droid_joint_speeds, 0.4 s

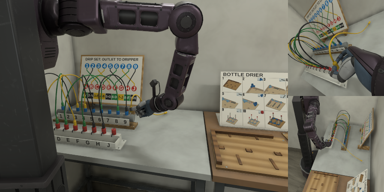R joints 71 97 -146 103 29 47 104, 209 -299 158, 0 95 -30, 94 -11 -33, 3, tips 15 28 90, 15 49 91, 6 38 52, -8 36 47, -18 35 43. Torso joints 791. Base. Camera -514 -352 420, 96 -1 -27, -1 -100 -1

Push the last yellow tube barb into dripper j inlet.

[-0.43, -0.51, 0.32, -0.30, -0.04, 0.48, -0.29, 1.00, 0.000, 0.000, 0.000, 0.000, 0.000, 0.000, 0.000, 0.000, 0.000, 0.000, 0.000, 0.000, 0.000, 0.000, 0.000, -0.002, 0.000, 0.000, 0.000]
